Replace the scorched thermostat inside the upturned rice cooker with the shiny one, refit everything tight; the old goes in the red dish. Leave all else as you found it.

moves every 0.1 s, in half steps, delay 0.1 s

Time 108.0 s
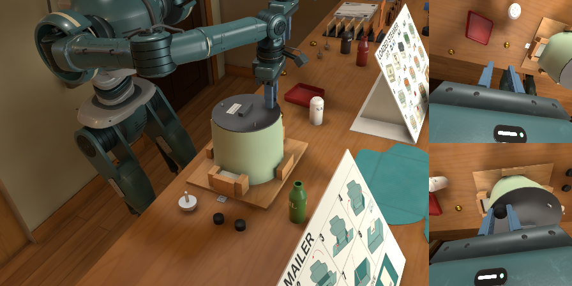C537 R527649485500600500482500402026e464588443 L543631547500600500450500413030e526587619

R500500500500384500500
R500500500503384499500
R500500500503384499500e499500497
R500500500500386500500
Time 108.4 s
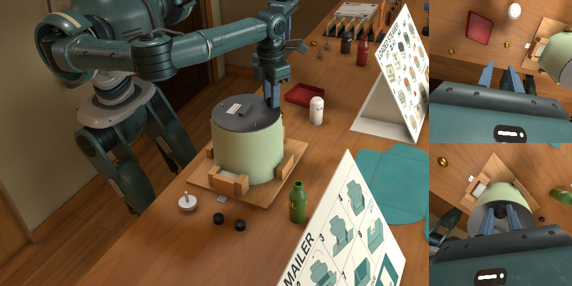C537 R527649485500600500562500421026e464589443 L543631547500600500450500413030e526587619

R500500500500386500500
R500500500502386501500
R500500500500386500500
R500500500500384500500
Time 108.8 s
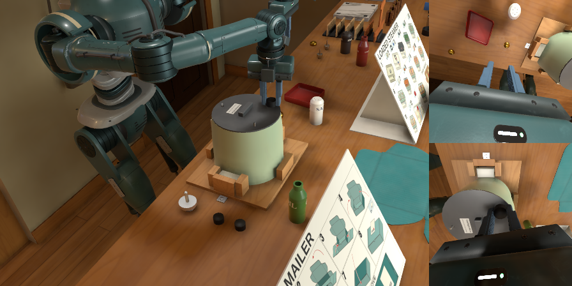C537 R527649485500600500600500493026e464590443 L543631547500600500450500413030e526587619

R500500500500386500500
R500500500501384498500
R500500500500384500500
R500500500500384500500
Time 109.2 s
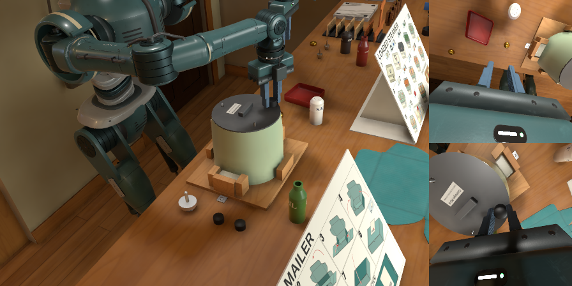C537 R527649485500600500572500569026e464592443 L543631547500600500450500413030e526587619

R500500500502386501500
R500498500502386501500
R500496500501384498500
R500498500501392498500
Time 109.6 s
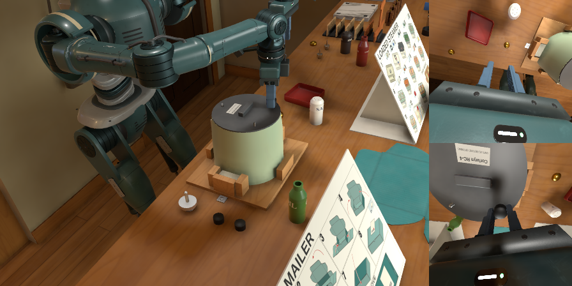C537 R527648485500600500498500600026e464593443 L543631547500600500450500413030e526587619

R498498499500430500500
R500500500500474500500
R500500500
hold
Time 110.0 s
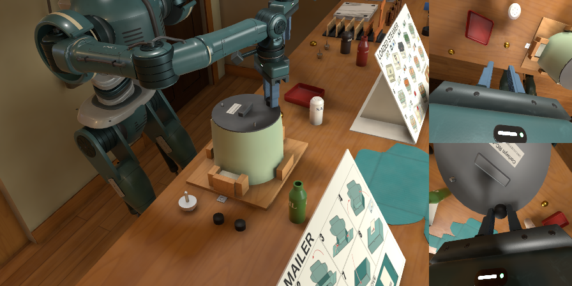C537 R527648485500600501467499594026e464593443 L543631547500600500450500413030e526587619

R501496498
R499478497500506500500
R497460489500514500500
R488454454500534500500
R476460414500556500500
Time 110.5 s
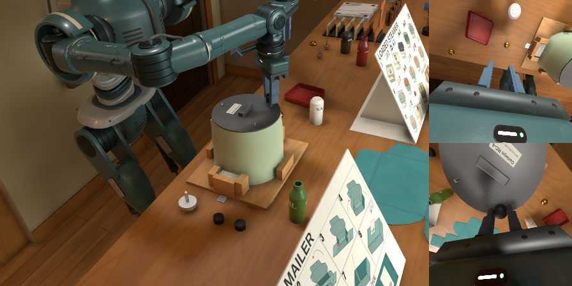C537 R526643483500600500474500597026e462590440 L543631547500600500450500413030e526587619

R466480386500570500500e442482434
R464500374499574502500
R463520372499576502500
R463534370500578500500
